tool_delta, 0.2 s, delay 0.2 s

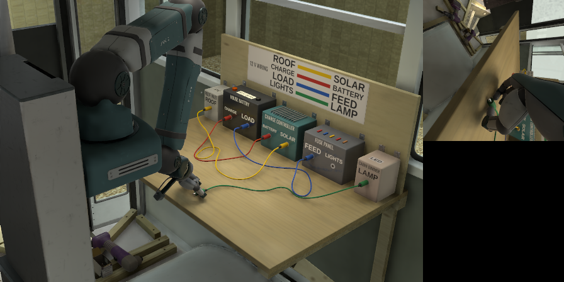R -17 804 1316, 66 74 13, -31 11 95, 9, tips 18 29 107, 18 64 108, 6 43 74. Base. Camera 806, 0 44 90, 100 -1 0

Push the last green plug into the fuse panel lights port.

R503497502506514506494t500504497i501494498m500500497 B500500500
